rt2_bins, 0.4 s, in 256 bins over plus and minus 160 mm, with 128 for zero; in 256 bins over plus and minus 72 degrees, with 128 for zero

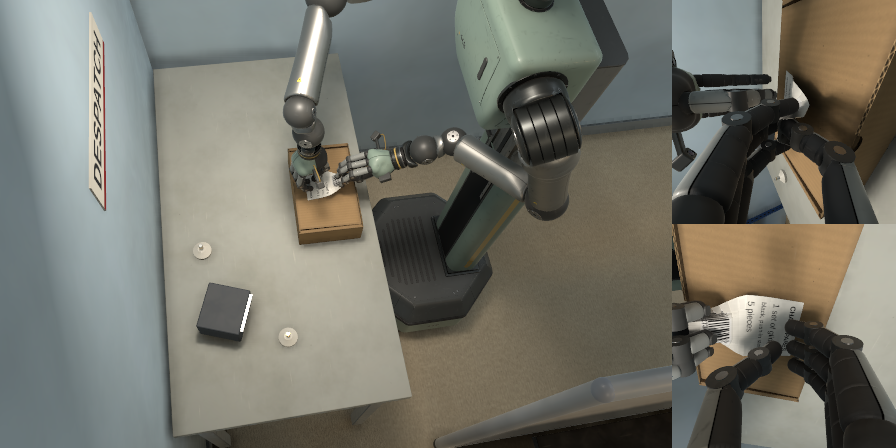R 462 0 904, -6 0 -100, 97 25 -5, 4, tips 0 -11 145, 23 10 147, 0 10 147, -23 10 146. L 376 5 908, 91 -1 -42, -42 1 -91, 0, tips 0 5 144, 23 5 143, 0 -7 148, -23 4 144. Base. Camera 614 762 2304, -13 -40 -91, -98 16 7

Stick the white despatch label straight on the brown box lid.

0 123 129 106 126 128 129 248 128 128 128 128 128 128 128 128 128 128 128 128 126 128 124 128 130 128 255 128 128 128 128 128 128 128 128 128 128 128 128 128 128 128
